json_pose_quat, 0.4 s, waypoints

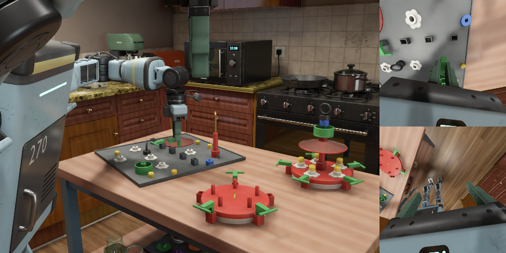R 422 -265 426, 0 0 -100, 0 -100 0, 110. L 375 455 110, -1 1 -100, 25 -97 -2, 12. Base. Camera 399 -795 473, 2 97 -25, 100 -2 -2
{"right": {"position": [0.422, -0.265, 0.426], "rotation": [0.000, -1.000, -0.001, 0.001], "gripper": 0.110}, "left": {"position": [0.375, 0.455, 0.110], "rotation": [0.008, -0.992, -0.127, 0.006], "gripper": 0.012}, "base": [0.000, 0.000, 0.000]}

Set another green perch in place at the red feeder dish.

{"left": {"position": [0.405, 0.311, 0.108], "rotation": [0.008, -0.998, 0.054, 0.020], "gripper": 0.000}}
